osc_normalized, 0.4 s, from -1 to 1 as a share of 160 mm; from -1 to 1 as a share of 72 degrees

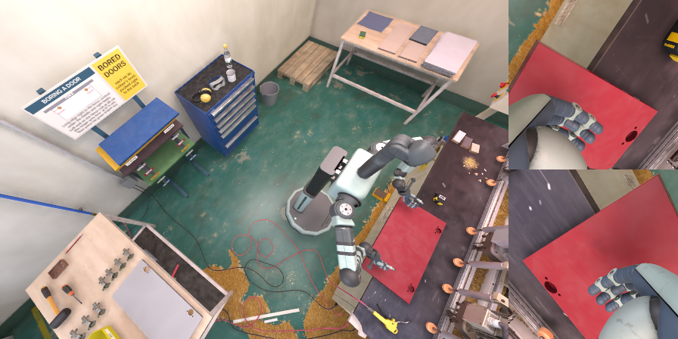R 503 -238 119, 99 9 10, 9 1 -100, 62, tips 13 2 104, 18 77 105, 3 77 105, -10 77 102. L 498 244 114, 99 -9 8, -8 -2 100, 38, tips 12 -14 104, 18 -65 105, 4 -65 105, -10 -65 102. Base. Camera -109 -589 1390, -31 27 -91, 78 62 -8

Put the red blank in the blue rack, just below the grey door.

[-0.005, 0.002, 0.000, 0.000, 0.000, 0.000, -0.54, 0.000, 0.000, 0.000, 0.000, 0.000, 0.000, 0.000, 0.000, 0.000, 0.000, 0.000, 0.000, -0.005, 0.002, 0.000, 0.000, 0.000, 0.000, 0.05, 0.000, 0.000, 0.000, 0.000, 0.000, 0.000, 0.000, 0.000, 0.000, 0.000, 0.000, 0.000, -0.548, 0.039, -0.026]
